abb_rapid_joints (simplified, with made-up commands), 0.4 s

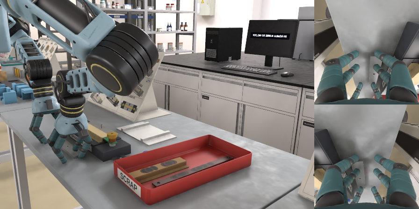R joints 44 49 -98 128 -141 63 87, 241 -77 871, 0 26 -97, -100 1 0, 33, tips 19 -24 131, 19 25 131, -19 24 131, -19 -24 131. L joints 58 45 -112 127 -139 58 95, 240 70 870, 0 -25 -97, 100 -1 0, 33, tips 19 25 131, 19 -24 131, -19 -25 131, -19 24 131. Torso joints 831. Base. Camera -53 -843 1232, 60 75 -27, 78 -62 0
T_ROB_R: MoveAbsJ [44.0,48.9,-98.4,127.6,-140.7,62.6,87.3], v10, fine, tool0;
T_ROB_R: g_MoveTo 32.8;
T_ROB_R: Set_thumb [18.9,-24.4,131.1];
T_ROB_R: Set_index [18.6,24.6,131.3];
T_ROB_R: Set_middle [-18.6,24.2,131.1];
T_ROB_R: Set_ring [-18.6,-24.2,131.3];
T_ROB_L: MoveAbsJ [57.7,44.7,-112.1,127.0,-139.0,57.7,94.8], v10, fine, tool0;
T_ROB_L: g_MoveTo 32.8;
T_ROB_L: Set_thumb [18.7,24.5,131.2];
T_ROB_L: Set_index [18.6,-24.4,131.0];
T_ROB_L: Set_middle [-18.6,-25.0,130.7];
T_ROB_L: Set_ring [-18.6,24.3,130.8];
Set_torso [831.0];
Set_base [0.0,0.0,0.0];

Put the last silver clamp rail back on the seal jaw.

T_ROB_R: MoveAbsJ [44.0,47.7,-98.1,127.6,-140.8,63.5,88.0], v20, fine, tool0;
T_ROB_R: g_MoveTo 32.5;
T_ROB_R: Set_thumb [18.9,-23.9,131.0];
T_ROB_R: Set_index [18.6,24.6,131.0];
T_ROB_R: Set_middle [-18.6,23.8,130.6];
T_ROB_R: Set_ring [-18.6,-23.5,131.3];
T_ROB_L: MoveAbsJ [57.5,43.7,-111.6,126.9,-138.9,58.5,95.4], v20, fine, tool0;
T_ROB_L: g_MoveTo 32.6;
T_ROB_L: Set_thumb [18.6,24.8,131.4];
T_ROB_L: Set_index [18.6,-24.3,131.0];
T_ROB_L: Set_middle [-18.6,-24.8,130.3];
T_ROB_L: Set_ring [-18.6,24.2,130.8];
Set_base [0.1,0.1,0.0];
